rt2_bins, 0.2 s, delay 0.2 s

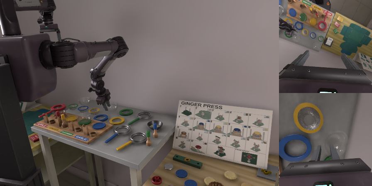R 549 -170 50, 38 -5 -92, 92 -12 38, 29. L 567 185 496, 0 0 -100, 0 100 0, 110. Base. Camera -748 -776 636, 91 26 -33, 25 -97 -7

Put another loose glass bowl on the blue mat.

0 130 128 124 128 128 126 255 128 128 128 128 128 128 0 128 128 128
